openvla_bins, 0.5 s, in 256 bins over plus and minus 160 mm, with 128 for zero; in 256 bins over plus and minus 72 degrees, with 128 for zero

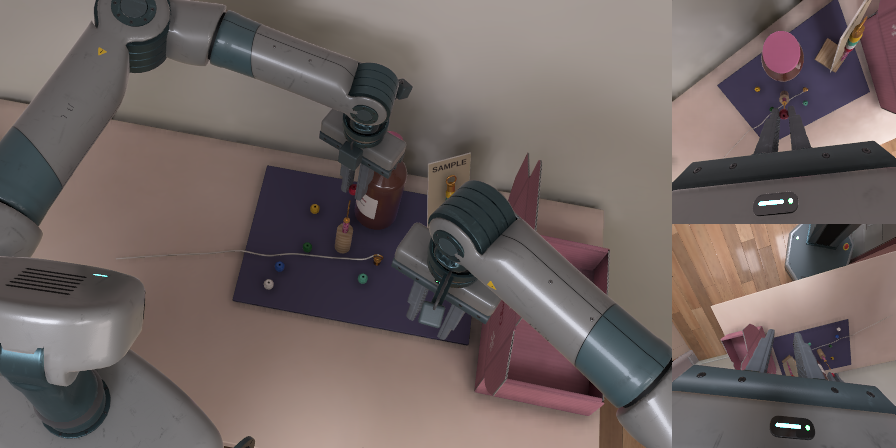R 124 124 1076, -6 48 87, -83 -51 22, 36. L 31 -62 1398, -7 47 88, 83 51 -21, 16. Base. Camera 1411, 7 -48 -88

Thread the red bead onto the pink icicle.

128 128 128 128 128 128 71 127 130 129 128 128 128 27 128 128 128
